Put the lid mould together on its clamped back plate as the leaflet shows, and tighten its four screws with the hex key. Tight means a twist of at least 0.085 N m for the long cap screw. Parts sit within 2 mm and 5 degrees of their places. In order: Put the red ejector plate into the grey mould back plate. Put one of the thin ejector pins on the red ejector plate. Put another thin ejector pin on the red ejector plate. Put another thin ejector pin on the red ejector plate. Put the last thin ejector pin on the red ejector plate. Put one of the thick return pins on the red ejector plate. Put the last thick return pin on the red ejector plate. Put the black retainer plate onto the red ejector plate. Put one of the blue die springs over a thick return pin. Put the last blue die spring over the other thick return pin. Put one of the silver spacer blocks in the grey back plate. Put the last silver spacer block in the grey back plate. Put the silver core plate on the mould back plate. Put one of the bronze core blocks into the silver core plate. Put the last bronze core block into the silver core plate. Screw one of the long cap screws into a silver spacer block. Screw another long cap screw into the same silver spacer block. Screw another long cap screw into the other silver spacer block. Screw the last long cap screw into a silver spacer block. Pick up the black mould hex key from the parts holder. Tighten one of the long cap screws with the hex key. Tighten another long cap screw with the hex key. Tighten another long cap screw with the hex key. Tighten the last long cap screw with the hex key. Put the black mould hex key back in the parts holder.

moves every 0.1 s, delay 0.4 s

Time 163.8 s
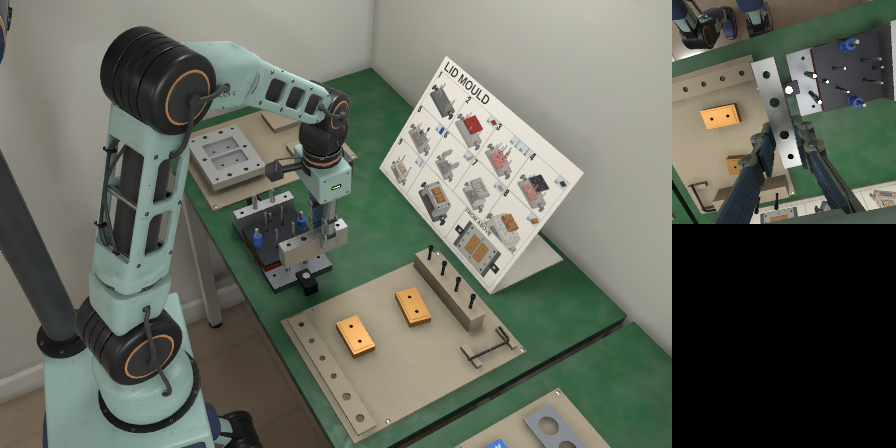C547 R493718461501600500451500587023e452598402

R499502502
hold
R500499500
hold
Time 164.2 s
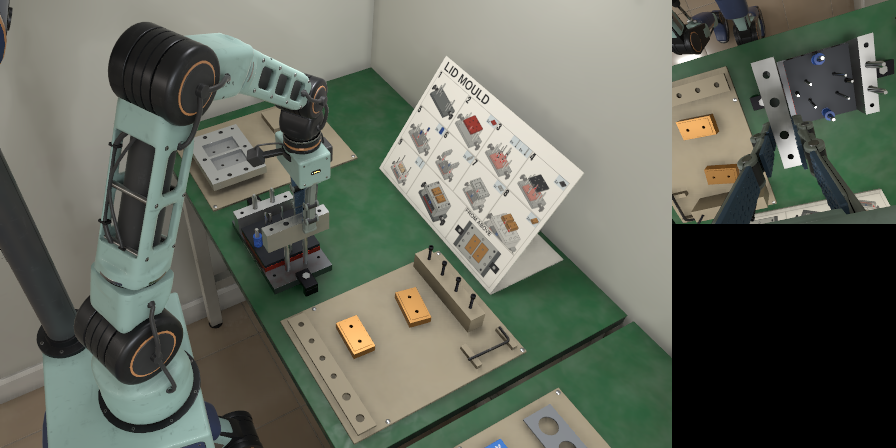C547 R486720470501600501451500587023e453599407

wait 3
R499501500
R499503500
R500504499
R500504499
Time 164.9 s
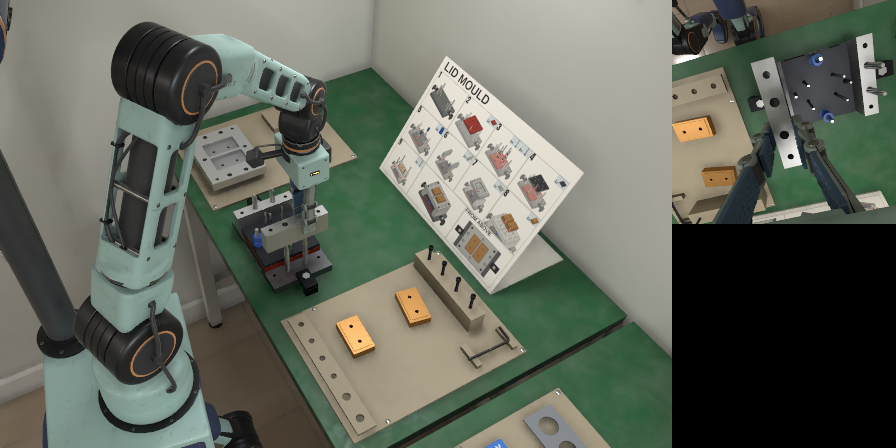C547 R485721471501600501451499587023e453599407

R500504499
R500505500
R500505500
R500504500
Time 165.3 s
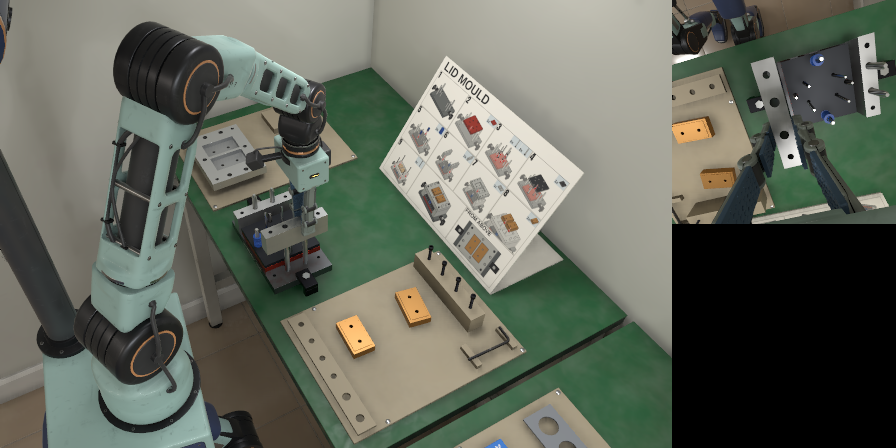C547 R485723471501600501451499587023e453600408

R499503500
R499504500
R500504500
R500504499
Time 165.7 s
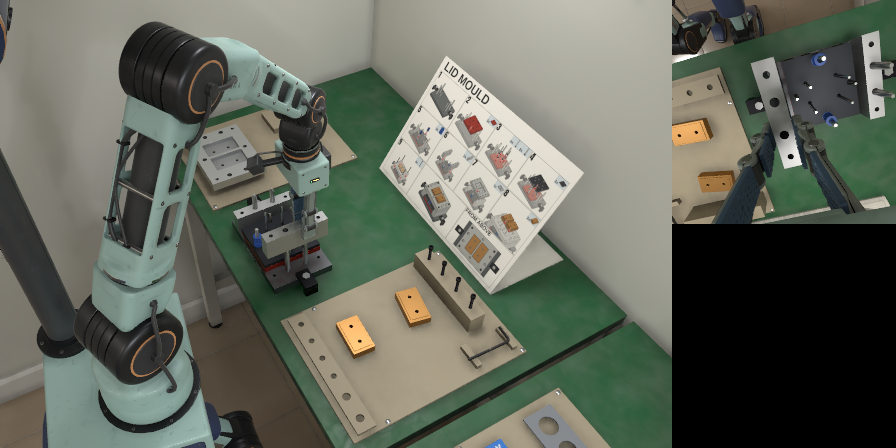C547 R485725471501600501451499587023e454600409

R500504499
R500505500
R500505500
R500504500
